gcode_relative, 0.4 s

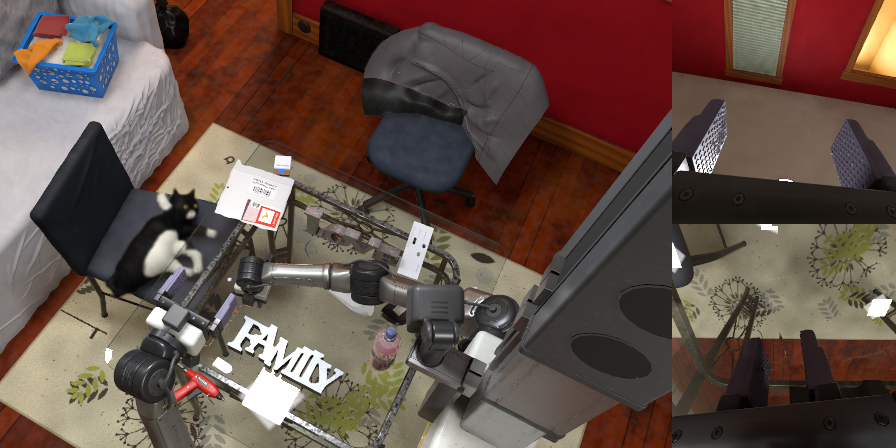R 664 -171 770, -1 0 -100, -98 -20 1, 30. L 555 98 1468, 0 -100 0, 100 0 0, 94. Base. Camera 191 420 2482, 19 -47 -86, -88 -46 6

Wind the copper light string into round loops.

T1 G91 G1 X0.1 Y0.1 Z-7.7
